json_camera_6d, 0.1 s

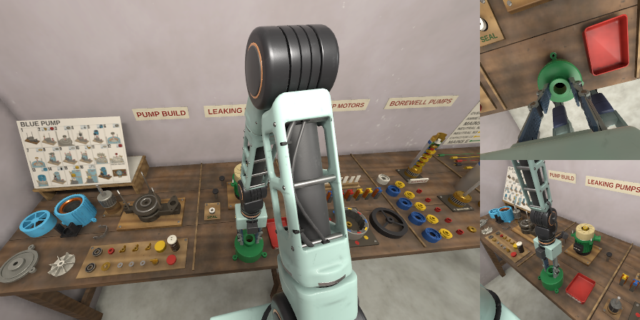R 34 290 721, 1 75 66, 100 -7 7, 44. Base. Camera 779, 0 -75 -66
{"arm": {"position": [0.034, 0.290, 0.721], "rotation": [-0.093, -0.657, 0.748, 0.996, -0.066, 0.066], "gripper": 0.044}, "base": [0.000, 0.000, 0.000]}

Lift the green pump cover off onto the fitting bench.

{"arm": {"position": [0.034, 0.291, 0.721], "rotation": [-0.093, -0.657, 0.748, 0.996, -0.067, 0.066], "gripper": 0.058}, "base": [0.000, 0.000, 0.000]}
